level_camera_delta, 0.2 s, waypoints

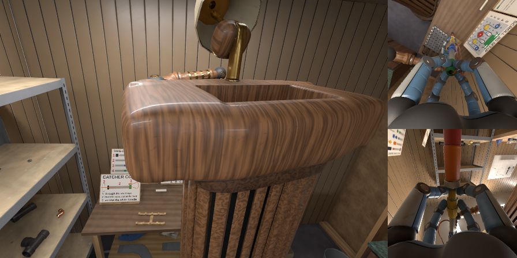R 177 776 1170, -93 0 -37, 26 -70 -66, 36, tips 0 -26 178, 25 1 178, 1 30 178, -30 -1 179. L 167 396 1167, 0 100 0, -100 0 9, 21, tips 0 16 178, 19 3 177, -2 -24 179, -21 -2 177. Base. Camera 1127, 2 39 92, 100 -5 0

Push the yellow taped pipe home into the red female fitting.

R500502501500500500485t500507497i490496495m497490496r510502496 L499515500499500501485t500473482i464497475m502540473r535502475 B500500500
